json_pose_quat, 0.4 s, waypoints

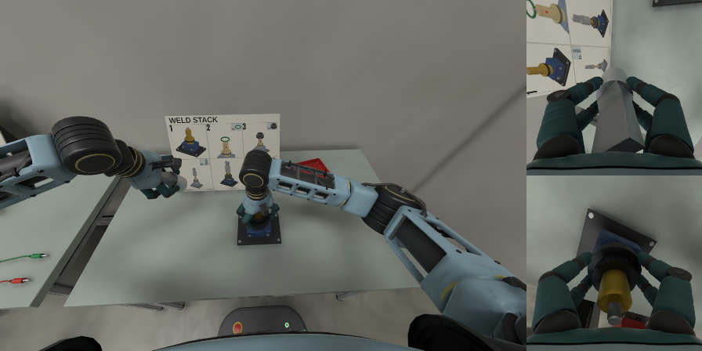R 403 2 96, 0 0 -100, 40 -91 0, 55, tips 19 -35 130, 19 36 131, -19 38 131, -19 -37 131. L 452 242 233, 43 -6 -90, -90 -5 -43, 29, tips 19 23 131, 19 -22 131, -19 -22 131, -19 23 131. Base. Camera 133 0 606, 65 -3 -76, -5 -100 0
{"right": {"position": [0.403, 0.002, 0.096], "rotation": [0.001, 0.978, 0.207, -0.001], "gripper": 0.055, "thumb": [0.019, -0.035, 0.130], "index": [0.019, 0.036, 0.131], "middle": [-0.019, 0.038, 0.131], "ring": [-0.019, -0.037, 0.131]}, "left": {"position": [0.452, 0.242, 0.233], "rotation": [0.131, -0.703, 0.675, -0.184], "gripper": 0.029, "thumb": [0.019, 0.023, 0.131], "index": [0.019, -0.022, 0.131], "middle": [-0.019, -0.022, 0.131], "ring": [-0.019, 0.023, 0.131]}, "base": [0.000, 0.000, 0.000]}

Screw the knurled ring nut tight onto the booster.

{"right": {"position": [0.402, 0.000, 0.097], "rotation": [0.001, 0.983, 0.183, -0.001], "gripper": 0.042, "thumb": [0.019, -0.036, 0.130], "index": [0.019, 0.035, 0.131], "middle": [-0.019, 0.039, 0.131], "ring": [-0.019, -0.036, 0.131]}, "left": {"position": [0.451, 0.242, 0.235], "rotation": [0.132, -0.702, 0.675, -0.184], "gripper": 0.014, "thumb": [0.018, -0.002, 0.121], "index": [0.019, 0.018, 0.106], "middle": [-0.018, 0.017, 0.109], "ring": [-0.019, -0.019, 0.105]}}
